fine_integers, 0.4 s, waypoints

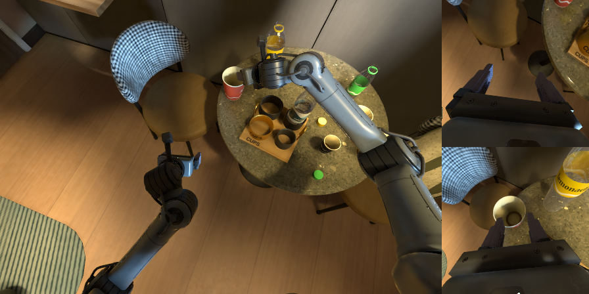R 698 -187 967, 67 12 -73, 19 -98 1, 49. L 451 77 901, 55 -15 -82, -26 -97 0, 91. Base. Camera 215 -9 1541, 36 -6 -93, -17 -99 0
69789,-18692,96726,-28574,-2783,-11231,4892,45070,7689,90075,29001,-3795,9118,9100,0,0,0

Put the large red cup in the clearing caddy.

74929,-15927,95029,-29669,-3246,-8003,4892,45028,7672,90074,28992,-3800,9098,9100,-6,3,-1
